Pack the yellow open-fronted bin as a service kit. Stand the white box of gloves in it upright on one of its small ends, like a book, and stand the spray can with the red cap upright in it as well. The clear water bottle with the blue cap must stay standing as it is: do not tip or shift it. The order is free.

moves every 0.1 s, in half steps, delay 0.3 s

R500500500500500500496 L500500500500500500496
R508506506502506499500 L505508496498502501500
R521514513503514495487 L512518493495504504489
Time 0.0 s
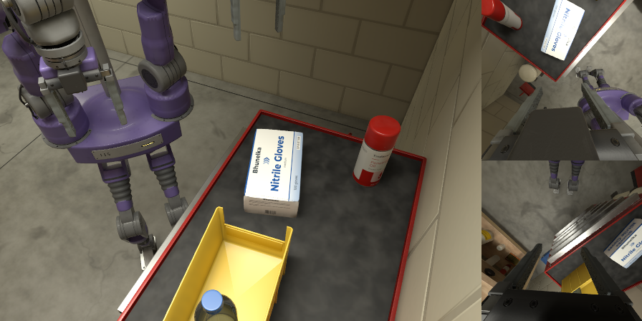C549 R431612371500600500594500533080e367586440 L505598425500600500406500467080e438581482

R542526525506524492500 L523534487491506508500
R560540539512536490490 L533552481488508510490
R572548547515544487500 L538562477486510511500
R576548549517546486489 L539564475483512511490
R575548550518546488500 L539564475483512511500
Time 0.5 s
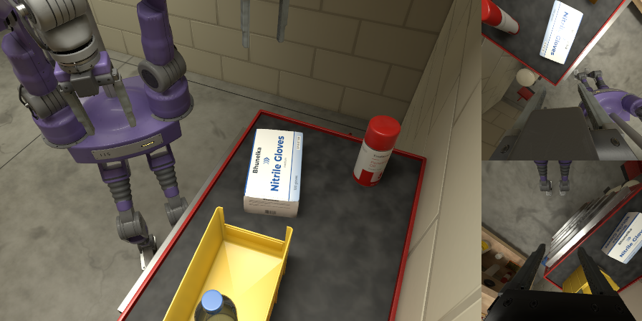C549 R437617376505600503598495519059e366585441 L509604423496600495405494470058e438581482

R573548548520544489490 L541564477483512511489
R576548549522544489500 L542564476483510511500
R576548549524544491489 L541564474482510512490
R575548547525544493500 L541562474480512511500
R575548550525544493490 L541562477482512510489
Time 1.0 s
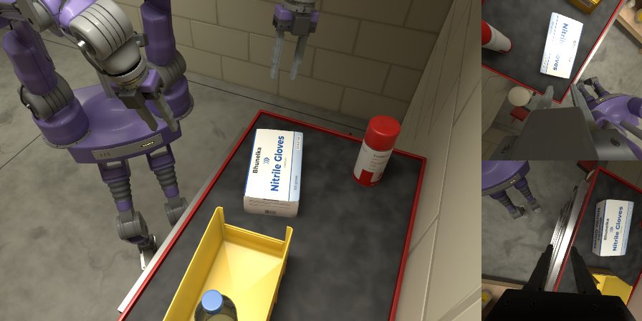C549 R458630389520597515595485474035e366584444 L520622416483597481403480483035e443582480

R573548548526544494500 L539562475482510510500
R575546547529542494493 L541564474482510510493
R575546547530540496500 L542562476481510508500
R572546547530540499495 L541560477481510508495
R557536538524532498500 L532550482485508507500
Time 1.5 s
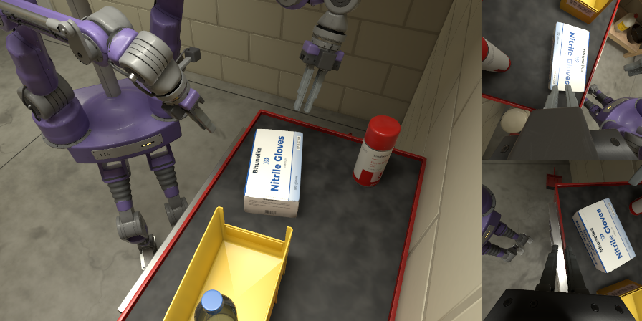C549 R479644403534590527575491434007e370585443 L531639410471590467405469498007e454585475

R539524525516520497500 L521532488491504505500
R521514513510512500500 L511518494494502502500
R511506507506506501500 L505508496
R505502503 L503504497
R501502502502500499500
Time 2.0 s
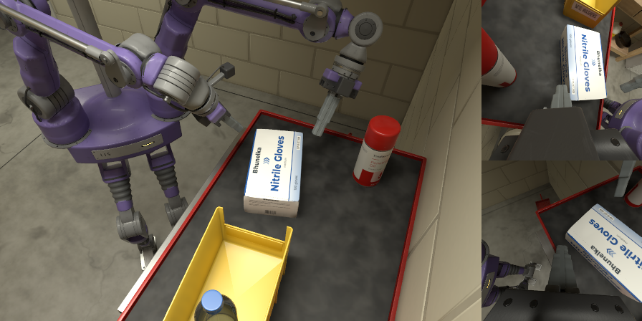C549 R495654413545583534553506415000e376588442 L540652405463582457408463509000e467591471

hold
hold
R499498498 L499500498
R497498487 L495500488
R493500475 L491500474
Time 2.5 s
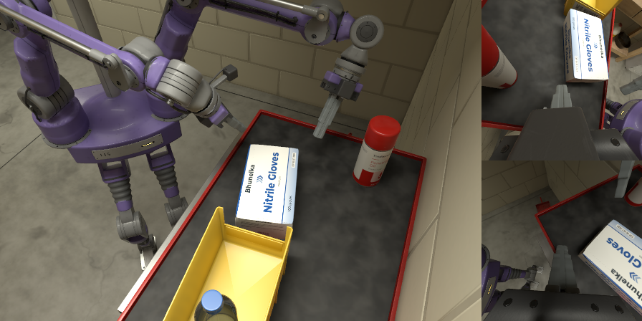C549 R496654414545582535551508415000e377588441 L540653404463582457408463510000e468592471

R487500456 L486500455
R483500444 L484500443
R486502455 L488500453
R492502471 L492500471
R494500484 L496500485
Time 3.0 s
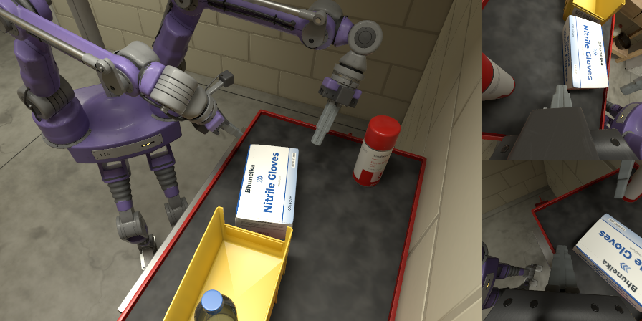C549 R493654407545582535551508415000e377589440 L538653397463582457408463510000e468592469

R498498491 L498500494
L499500496
hold
R500502500 L500500500
hold
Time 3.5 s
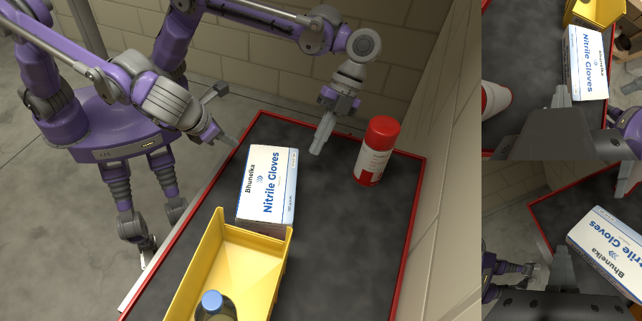C549 R492654400545582535551508415000e378590437 L536653391463582457408463509000e468593467

R500502500 L498502501
R502510499 L497512500
R506524498 L496524498
R509540498 L494540499
R510552497 L490552500
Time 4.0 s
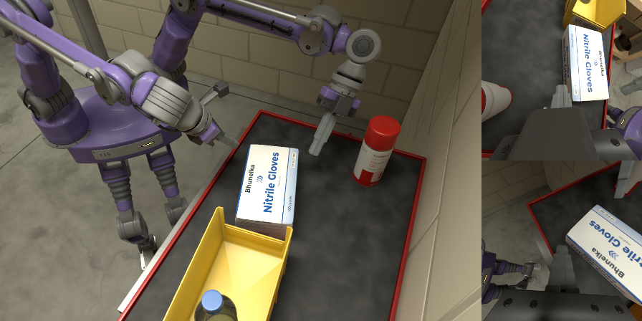C549 R492655400545582535551508415000e378590437 L536654391463582457408463509000e468593467

R510550497 L488550502
R513542497 L487540503
R516526497 L484526503
R517512499 L484512503
R514504499 L487504503
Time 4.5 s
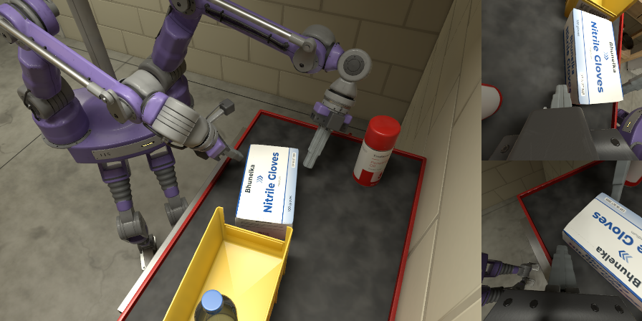C549 R494666399545582535551508415000e381593435 L534666391463582456408463509000e468593467

R512500498 L488500502
R510492497 L488492502
R506478495 L489478499
R502460493 L486460496
R499444493 L484444493
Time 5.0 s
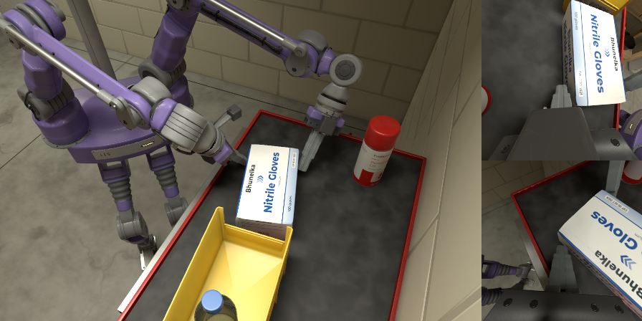C549 R497669399545582536552509415000e385595433 L531668391464582456407464509000e466592467

R496434493 L481434492
R494428489 L478428489
R492424484 L475422485
R489422480 L471420480
R484422477 L467422475
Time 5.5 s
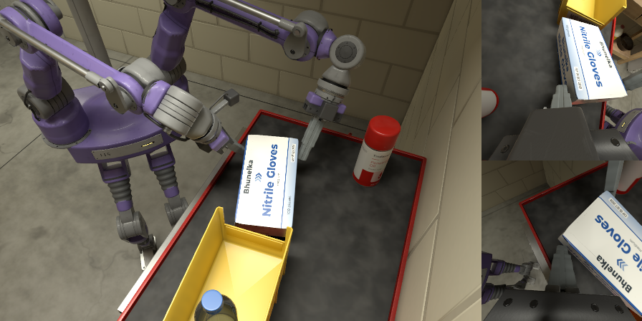C549 R495655397544582536552509415000e383594434 L529655390464583456407464509000e462590469

R481426474 L464426472
R479436471 L460434471
R477446469 L459444469
R483464476 L466462474
R492480484 L475478485
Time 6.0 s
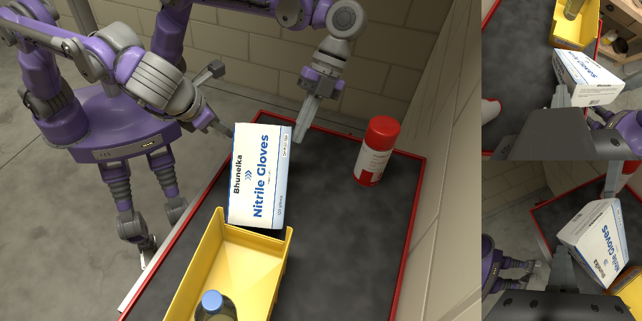C549 R490635391544582536552509415000e381593433 L523634383465583457407465509000e460589469

R498488491 L482488491
L486492496
R504496499
hold
L490496500
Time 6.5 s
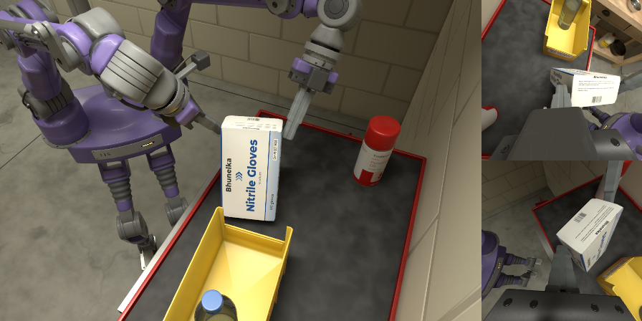C549 R485628386544582536552509415000e381594431 L518628378464583457407464509000e459589467

hold
R507498499 L490496498
R505498491 L490496490
R503498479 L488496482
R501498463 L485496466
R499500452 L482498450
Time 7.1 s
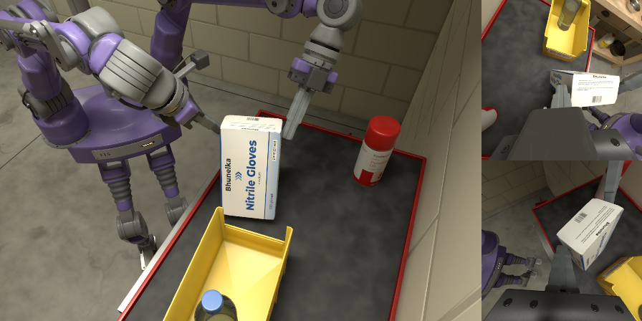C549 R485628385544582536552509415000e381595431 L518627378464583456407464509000e459589467

R500502446 L483498444
R499502449 L485500450
R498504460 L487500462
R496504473 L492500471
R489502486 L503498482
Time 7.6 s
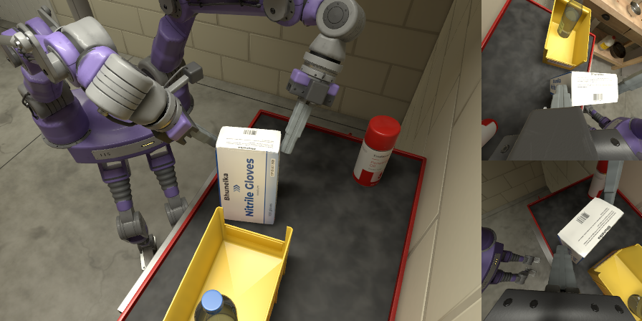C549 R483627374545582536552509415000e385601423 L517627367464583457407464509000e463593462

R481502495497504497510 L515500490
R476498499496510493508 L526502500
R476496502496516485519 L527500511
R482496500494526477500 L522500523
R487494497493534469519 L514502530499500498500
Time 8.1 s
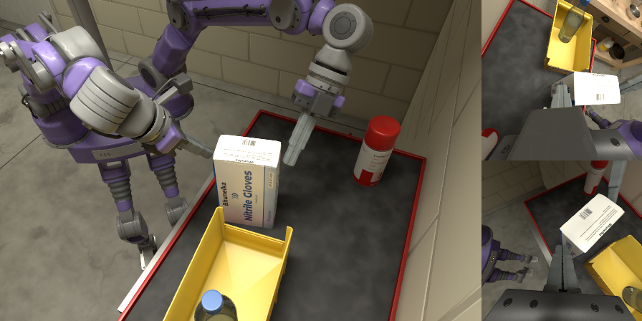C549 R479628369547581534550507414008e385602421 L518627361463582457407463509000e468598456

R492494496496534464500 L508502532
R497496497500532462514 L507500533500500500500
R502498493502532462500 L504498533
R505500493504530461514 L499498534
R505500496504526458500 L498498535
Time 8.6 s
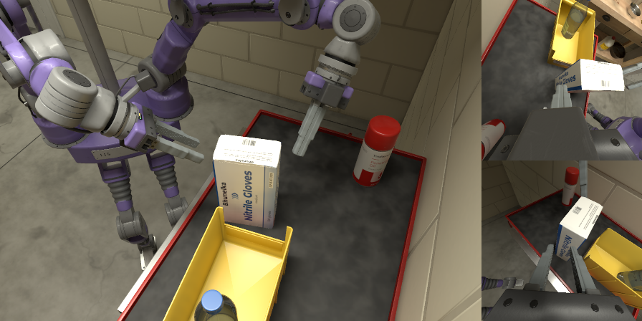C549 R476626369574566515525494403040e365586438 L523627368463582456407464510000e469598458

R502502496506524457514 L499498534
R502504496507522455500 L501498533
R503506497506520457505 L503500532
R503504500503514469500 L502502524
R500502500502508480500 L501500514
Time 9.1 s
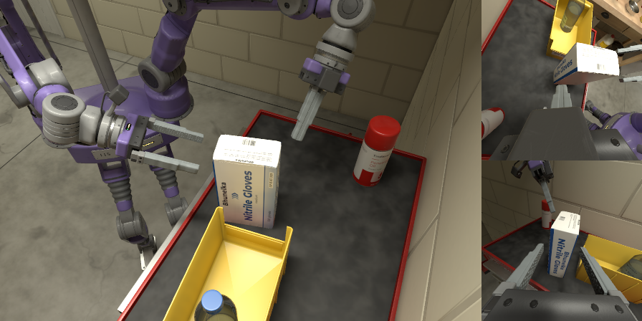C549 R477627367595531494496495400074e356581450 L523627378463582456407463510000e464593464

R500500500501504489500 L501500507
R502500499501502494500 L501500504
hold
R500500500
hold
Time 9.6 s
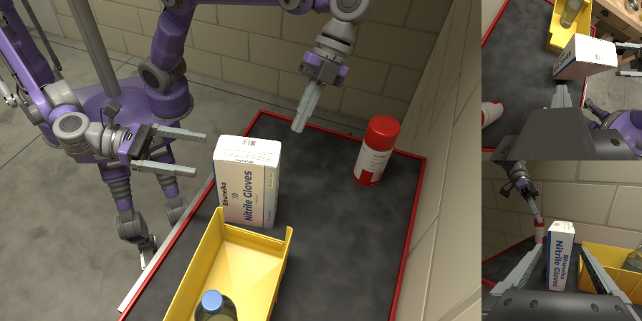C549 R477627367598509485485500401079e355581450 L523627382463582456407463510000e462590467

hold
R507502502500504500500
R518502503500506500500
R541504500500506500500
R562506493500506500500
R572506487
R575506485500502500500
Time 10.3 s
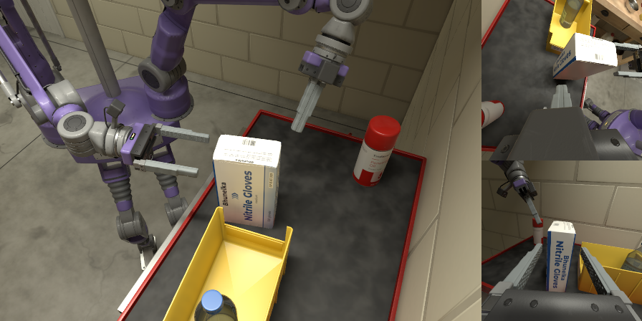C549 R479628368598509483483500401079e356581450 L523627383463582456407463510000e462590467

R565506485
R551506489
R532504495
R516500497
hold
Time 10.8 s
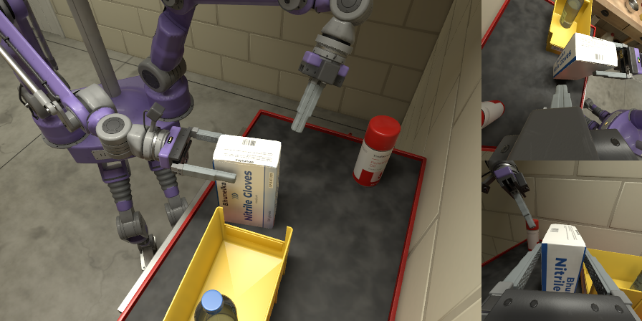C549 R497629364598509480480500402079e366585441 L523627383463582456407463510000e462590467

R502500499
R500500500500500500473
hold
hold
hold
hold
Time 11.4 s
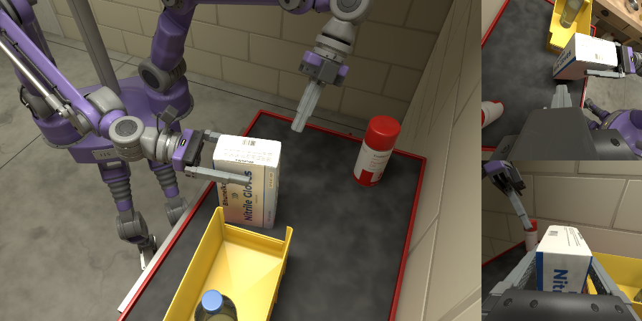C549 R502630364598509480480500402079e369586439 L523627383463582456407463510000e462590467

hold
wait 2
R500490500
R500474500
R500450500
R500430500
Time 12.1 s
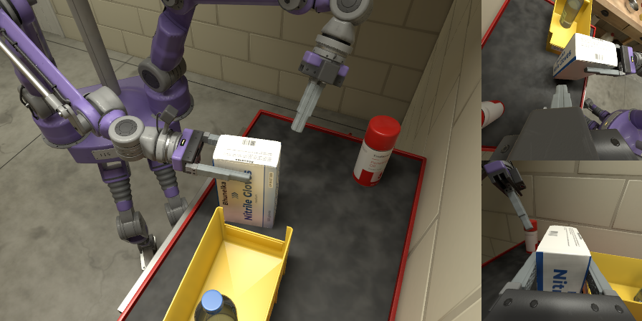C549 R502630364598509480480500402064e369586439 L523627383463582456407463510000e462590467

R499418498502500499500
R499414493502502499500
R499414480504504502500
R498416466507506502500
R495426450507506502500
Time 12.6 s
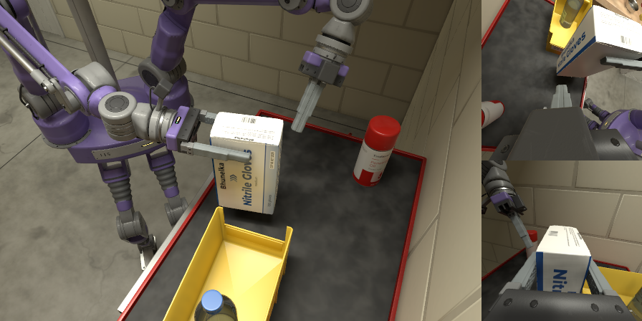C549 R502613363597510480480500402064e365585443 L523627383463582456407463510000e462590467

R495438437506508501500
R492456424501508502500
R487472415497506500500
R484484407496506498500
R484490405496506498500
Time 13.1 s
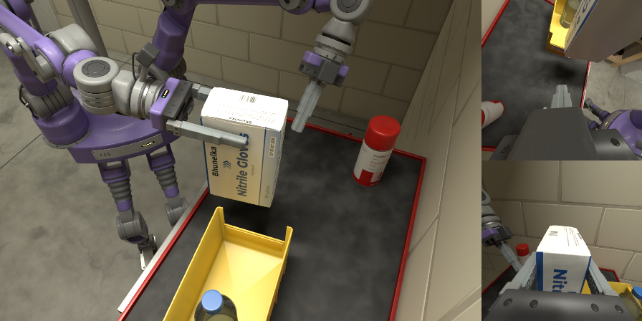C549 R501593350596514475474505404064e367586440 L523627383463582456407463510000e462590467

R485496406495506497500
R486500413495506494500
R488500435495506494500
R491498461
R495498481
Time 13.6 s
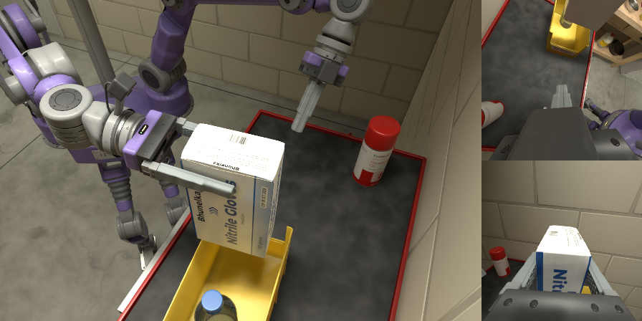C549 R497590324595512469469501405064e375594426 L523627383463582456407463510000e462590467

R498498491
R499500496499502498500
hold
hold
hold
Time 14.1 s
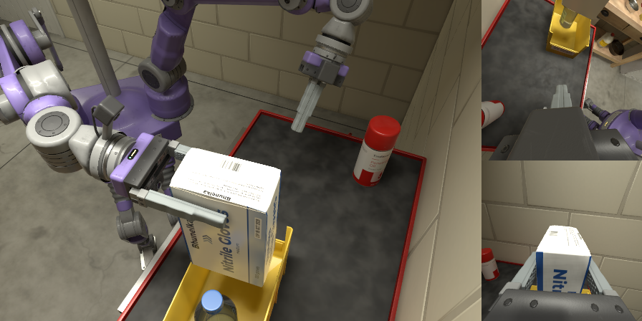C549 R496591316594509467467500406064e378599420 L523627382463582456407463510000e462590467

hold
R498508501
R498520501
R497538500
R497552500
R498560501
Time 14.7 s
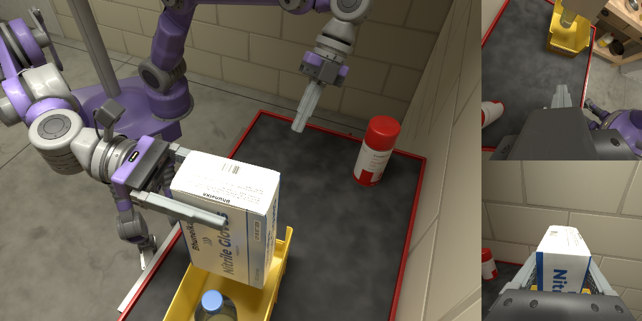C549 R496592316594509467466500406064e377599420 L523627383463582456407463510000e462590467

R498562501
R498560501
R500560500
R499558496
R496556493
